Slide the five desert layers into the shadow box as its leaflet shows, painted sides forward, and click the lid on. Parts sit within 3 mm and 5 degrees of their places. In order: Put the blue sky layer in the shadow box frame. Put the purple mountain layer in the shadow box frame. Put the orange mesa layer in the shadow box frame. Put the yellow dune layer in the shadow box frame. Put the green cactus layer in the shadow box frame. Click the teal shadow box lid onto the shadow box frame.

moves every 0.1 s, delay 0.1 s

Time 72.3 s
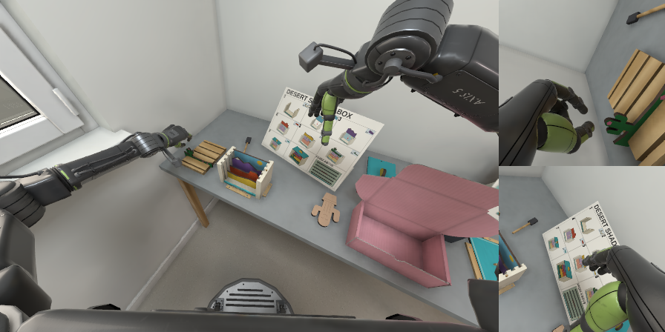C548 R542560339500600500504500600096t515488623i521606624m504606625r487607622l472604602e609537288 L425620392478583551442530424000t521454622i522424626m506456574r490460567l479461560e384569285 E502548

hold
hold
L501499498500500501500
hold
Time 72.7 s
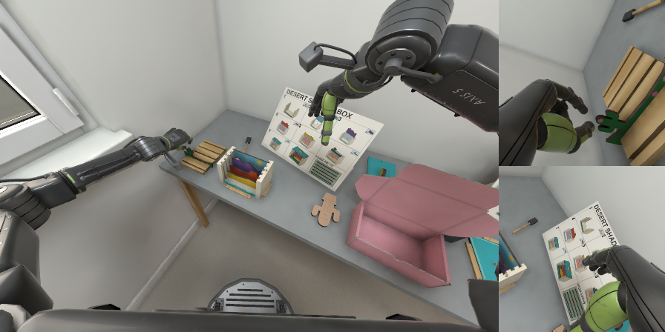C548 R542560339500600500503500600096t515488623i521606624m504606625r487607622l472604602e609537289 L424623392477583551442530425000t521454622i522424626m506456574r490460567l479461560e384572285 E502548

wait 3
L501498499
L501497499
hold
hold
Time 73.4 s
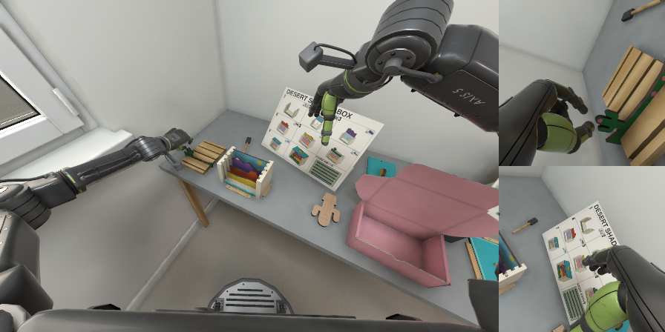C548 R542560339500600500504500600096t515488623i521606624m504606625r487607622l472604602e609537289 L425623392477583551442530425000t521454622i522424626m506456574r490460567l479461560e384572285 E502548

hold
L501506499
L501512499
L501514498
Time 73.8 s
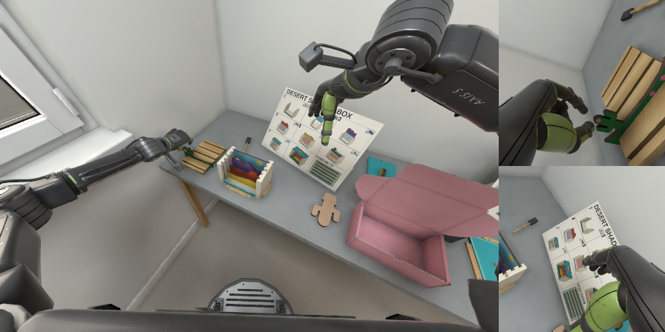C548 R542560339500600500503500600096t515488623i521606624m504606625r487607622l472604602e609537289 L425625392477583551442530425000t522454622i522424626m506456574r490460567l479461560e385572285 E502548

L500512498501500499500
L501512498
L501509498
L500505498
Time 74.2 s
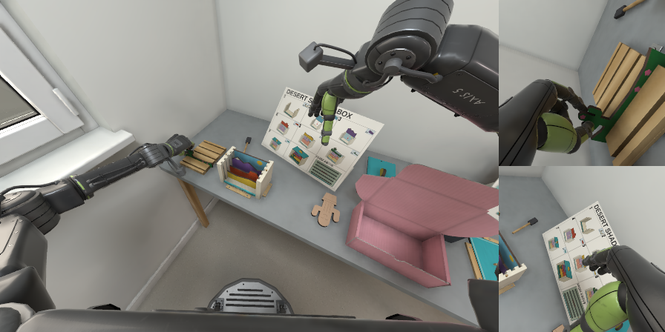C548 R542560339500600500503500600096t515488623i521606624m504606625r487607622l472604602e609537289 L425631392478583551442531425000t522454622i522424626m506456574r490460567l479461560e386577285 E502548

hold
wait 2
Lt501487494i500503501
hold
Li500504500
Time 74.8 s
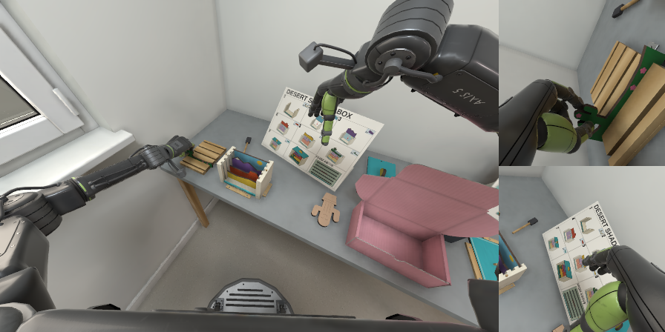C548 R542560339500600500503500600096t515488623i521606624m504606625r487607622l472604602e609537289 L425632392478583551442531425000t522452621i522424626m506456574r490460567l479461560e386578284 E502548

Li500506499
Lt501497497i500507499
hold
Lt500496496
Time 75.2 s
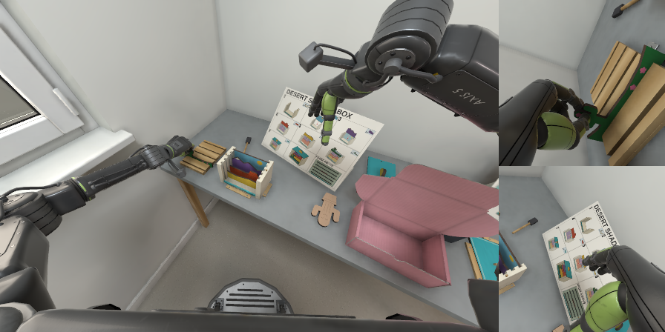C548 R542560339500600500504500600096t515488623i521606624m504606625r487607622l472604602e609537289 L425632392478583551442531425000t522443617i522427626m506456574r490460567l479461560e386578284 E502548

Lt500495497
Lt500495498
Lt500494498
hold
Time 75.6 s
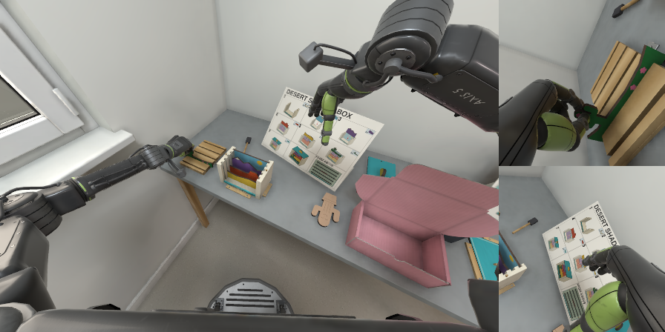C548 R542560339500600500503500600096t515488623i521606624m504606625r487607622l472604602e609537289 L425632392478583551442531425000t523442616i522428626m506456574r490460567l479461560e386578284 E502548

hold
L501485499
L501470499
L500457500
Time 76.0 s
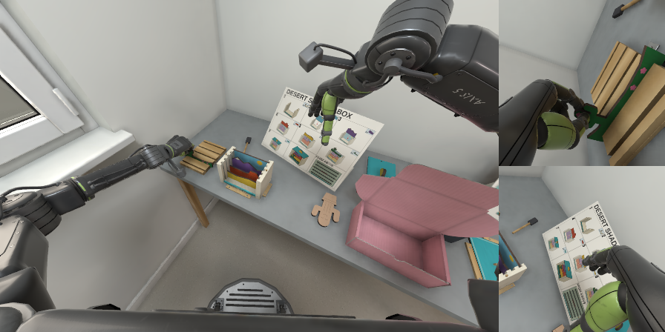C548 R542560339500600500503501600096t515488623i521606624m504606625r487607622l472604602e609537289 L425630392478583551442531425000t522441616i522427626m506456574r490460567l479461560e386576284 E502548

L501450499
L503446498e493469502
L508448494
L520457485499500500500
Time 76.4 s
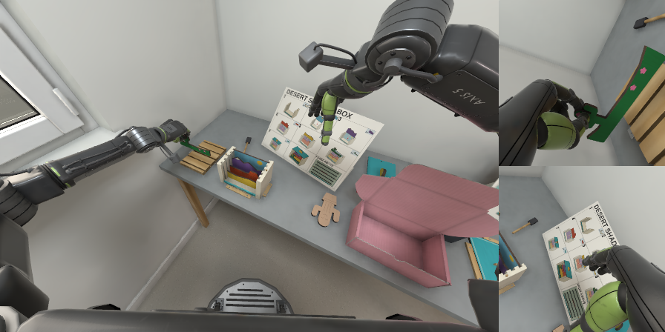C548 R542560339500600500504500600096t515488623i521606624m504606625r487607622l472604602e609537289 L425610391478583552442531425000t522441616i522427626m506456574r490460567l479461560e382565284 E502548

L532471476
L541485470499500499500
L544496468
L545500467498500499500
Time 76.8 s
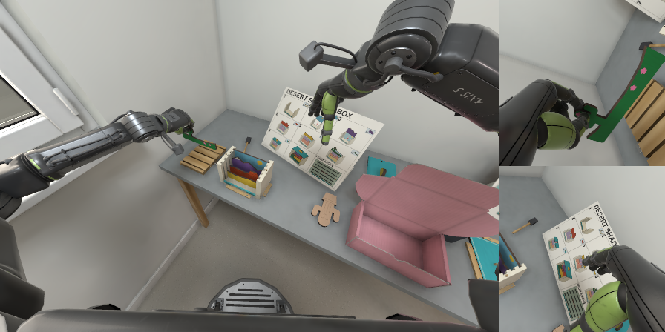C548 R542560339500600500503500600096t515488623i521606624m504606625r487607622l472604602e609537289 L437597382478583550442530425000t522441616i522427626m506456574r490460567l479461560e381561284 E502548

L545500467498500499500
L545500467499500498500e513505514
L544500467499500498500e517504517
L542500468
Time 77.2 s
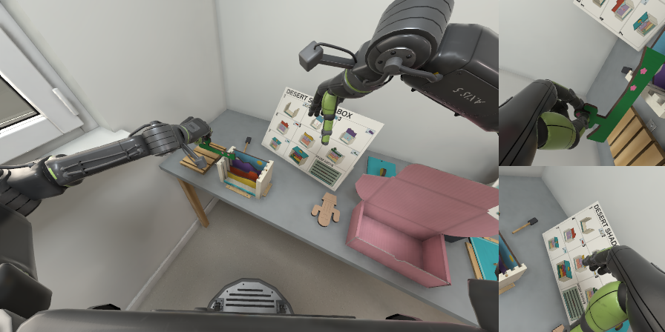C548 R542560339500600499503501600096t515488623i521606624m504606625r487607622l472604602e609537289 L457597368480585549442530424000t522441616i522427626m506456574r490460567l479461560e385564289 E502548

L539500470498500499500
L532500475
L524500482
L513500490
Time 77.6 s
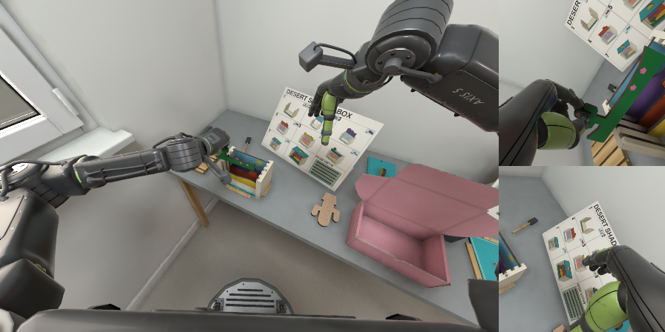C548 R542560339500600500504501600096t515488623i521606624m504606625r487607622l472604602e609537289 L473598356481586547443530423000t522441616i522427626m506456574r490460567l479461560e393567296 E502548

L504499496
hold
hold
hold
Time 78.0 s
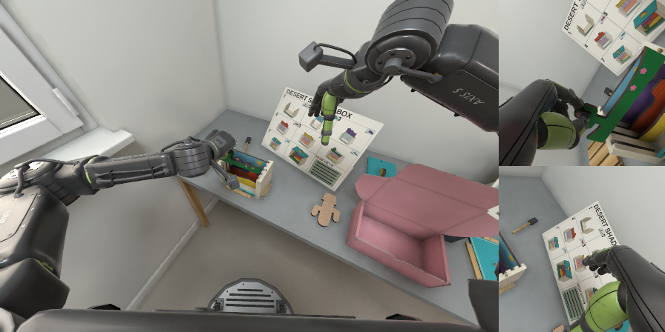C548 R542560339500600500503500600096t515488623i521606624m504606625r487607622l472604602e609537289 L477598354481586547443529423000t522441616i522427626m506456574r490460567l479461560e396568298 E502548

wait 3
L499502499501501499500
L499506498503501498500
L499508497503501497500
L499507498503502497500
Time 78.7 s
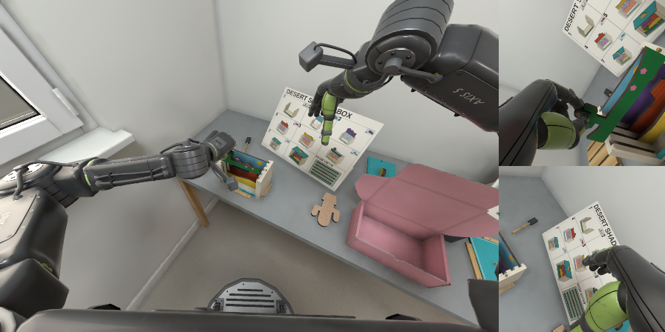C548 R542560339500600500503500600096t515488623i521606624m504606625r487607622l472604602e609537289 L476599354482585549443531424000t522441616i522427626m506456574r490460567l479461560e395570297 E502548

L499506499
L499506499
L499505499
L500505499
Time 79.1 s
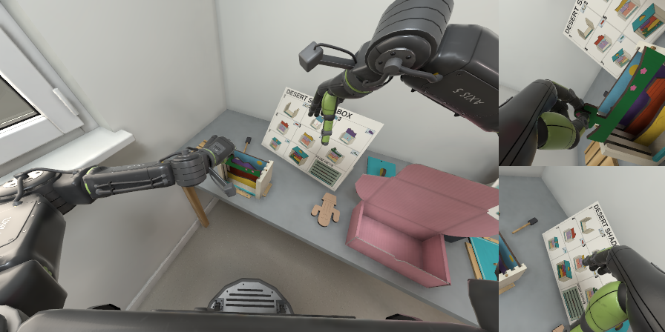C548 R542560339500600500504500600096t515488623i521606624m504606625r487607622l472604602e609537289 L476603354485585551442535426000t522441616i522427626m506456574r490460567l479461560e393572295 E502548

L499504500
L498502500
L499502499501500502500e501498502
L501503498502500503500
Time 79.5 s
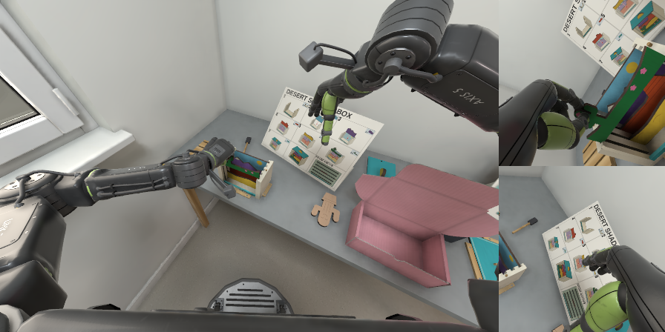C548 R542560339500600500504500600096t515488623i521606624m504606625r487607622l472604602e609537289 L476605354485585551442535426000t522441616i522427626m506456574r490460567l479461560e393573294 E502548

L502505498502500503500
L502506498
hold
hold
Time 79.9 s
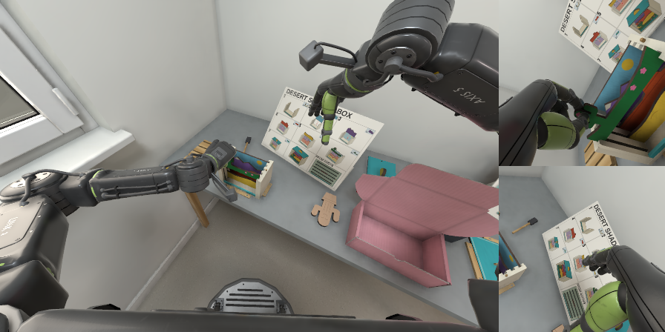C548 R542560339500600500503500600096t515488623i521606624m504606625r487607622l472604602e609537289 L476607354482583553441534427000t522441616i522427626m506456574r490460567l479461560e394574295 E502548

L500499499
hold
L500501499
L500508499
L500518499501499501500
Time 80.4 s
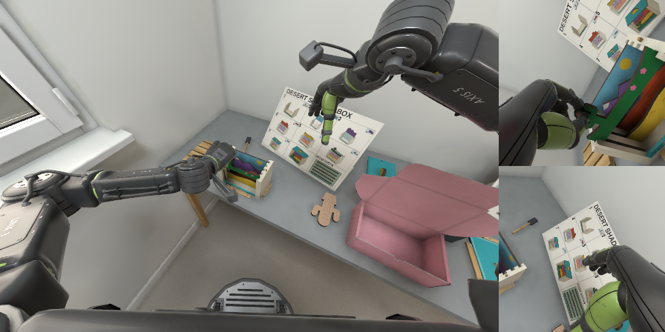C548 R542560339500600500503500600096t515488623i521606624m504606625r487607622l472604602e609537289 L476608354482583553441534427000t522441616i522427626m506456574r490460567l479461560e395574295 E502548

L500528499
L499534499e503516494
L499535499e502515494
L500532499e503514495
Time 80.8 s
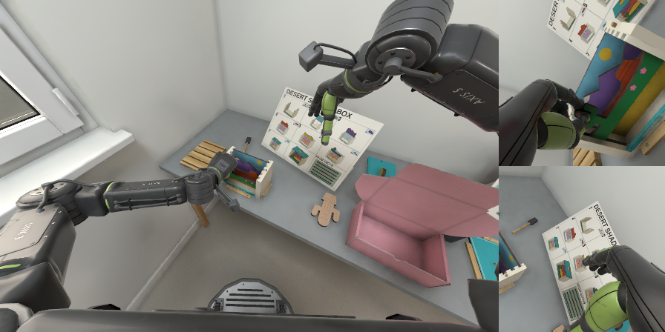C548 R542560339500600500504500600096t515488623i521606624m504606625r487607622l472604602e609538289 L476621354481582553441534427000t522441616i522427626m506456574r490460567l479461560e396580293 E502548

L500525498
L500514499
L499508499
L499505499
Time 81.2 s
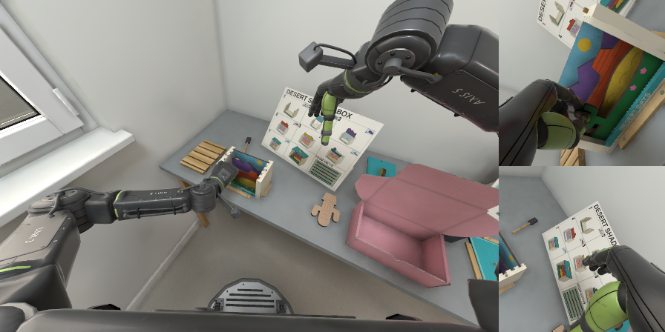C548 R542560339500600500504500600096t515488623i521606624m504606625r487607622l472604602e609537289 L476631354481582554441534427000t522441616i522427626m506456574r490460567l479461560e397586291 E502548

L500502499
hold
hold
Lt496522507i495505499r500499499l500500499
Lt491555508i493493499
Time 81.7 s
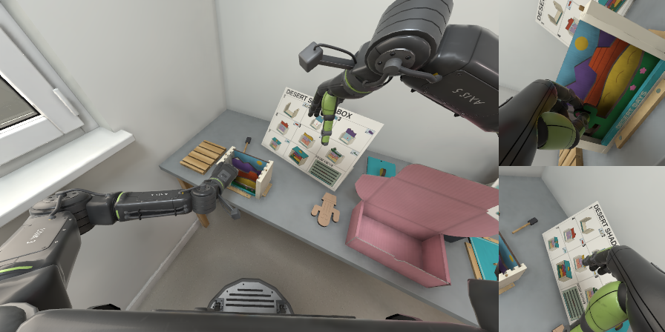C548 R542560339500600500504500600096t515488623i521606624m504606625r487607622l472604602e609537289 L476632354481582554441534427000t522441616i522427626m506456574r490460567l479461560e397586291 E502548

Lt491560505i493491499
Lt495534501i494490498
Lt500505499i499497499
Lt501492501i501500500
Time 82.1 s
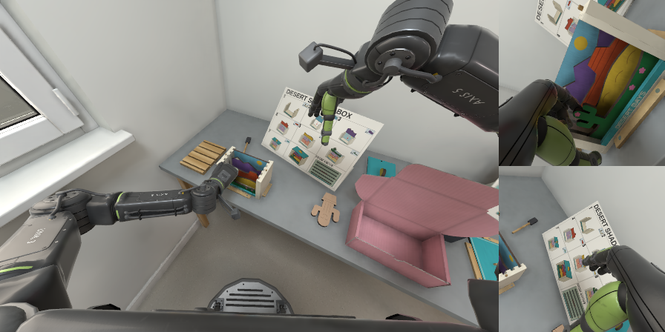C548 R542560339500600500504501600096t515488623i521606624m504606625r487607622l472604602e609537289 L476632354481582554441534427043t514496624i514419625m506456574r490460566l479461560e397586291 E502548

Lt501493501
Li501501501
hold
hold
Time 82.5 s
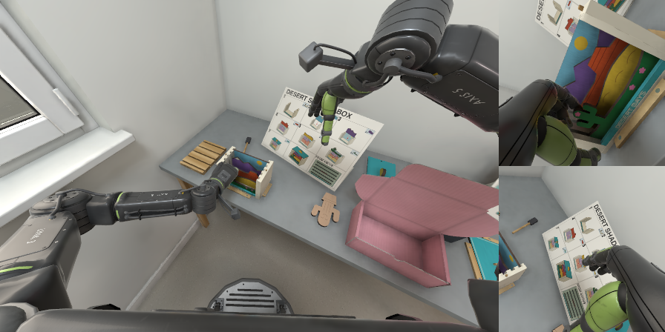C548 R542560339500600500503500600096t515488623i521606624m504606625r487607622l472604602e609537289 L476632354481582554441534427035t515487625i515419625m506456574r490460566l479461559e397586291 E502548

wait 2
L500497499
L500488499
L499476499
L498465499
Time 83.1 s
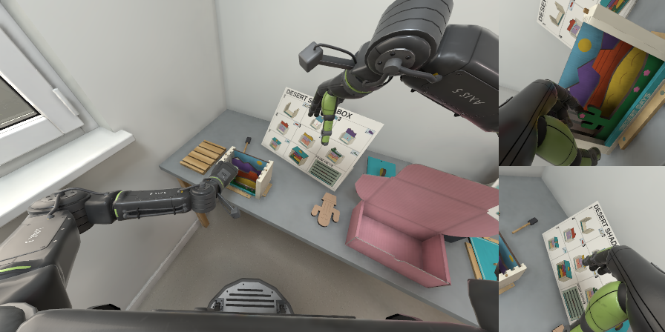C548 R542560339500600500503500600096t515488623i521606624m504606625r487607622l472604602e609537289 L476629354481582554441534427034t515487625i515420626m506456574r490460566l479461559e397585291 E502548

L496458498500500499500e492478505
L486456500499500497500e483472499
L472458503497500495500
L458469508495500492500
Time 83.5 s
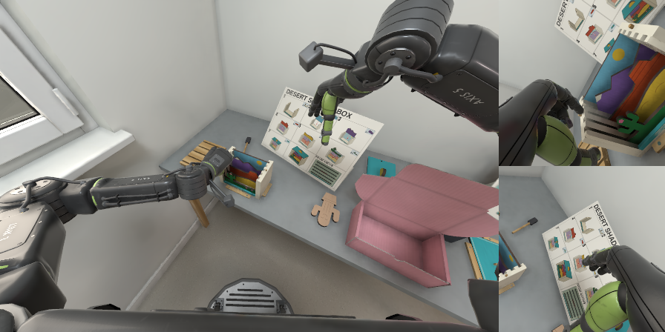C548 R542560339499600500504501600096t515488623i521606624m504606625r487607622l472604602e609537289 L472611354483583553442535426034t515487625i515420626m506456574r490460566l479461559e392576292 E502548

L449481512494500490500
L444487513494500489500
L445487513494500489500
L447488513494500489500
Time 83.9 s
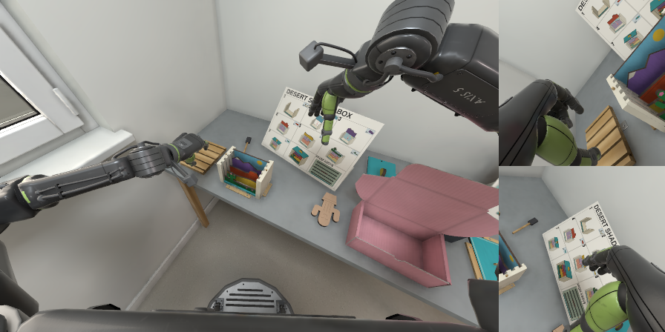C548 R542560339500600500503500600096t515488623i521606624m504606625r487607622l472604602e609537289 L451603359496589545448537423034t515487625i515420626m506456574r490460566l479461559e377565278 E502548

L451488512495500490500
L460490510496500491500
L470493507497500493500
L484495503e498492496
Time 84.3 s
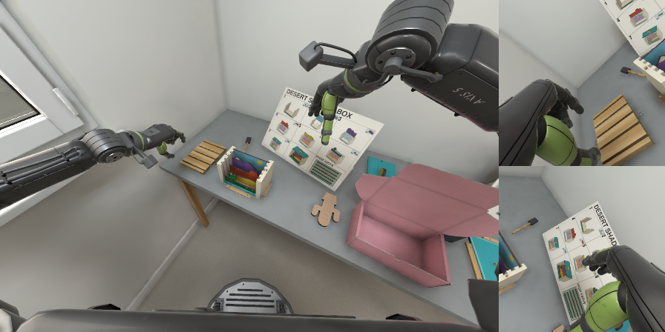C548 R542560339500600500503500600096t515488623i521606624m504606625r487607622l472604602e609537289 L432599364510592539453539421034t515487625i515420626m506456574r490460566l479461559e370558266 E502548

L496498500499500499500
hold
hold
hold
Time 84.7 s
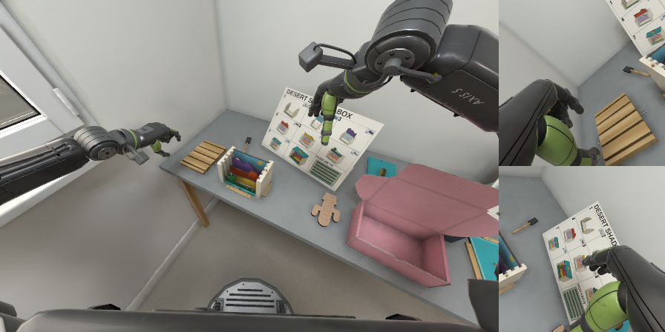C548 R542560339500600500503501600096t515488623i521606624m504606625r487607622l472604602e609537289 L429599364511592538454539420034t515487625i515420626m506456574r490460566l479461559e370556264 E502548

hold
hold
L502499498
hold
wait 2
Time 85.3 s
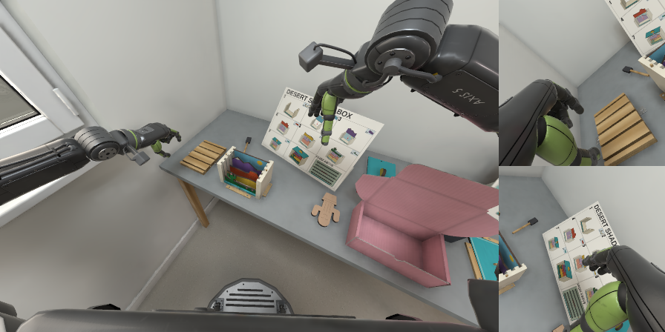C548 R542560339500600500504500600096t515488623i521606624m504606625r487607622l472604602e609537289 L430599364511592538454538420034t515487625i515420626m506456574r490460566l479461559e370556264 E502548

E492499
E468498
E435496
E406494
E391493
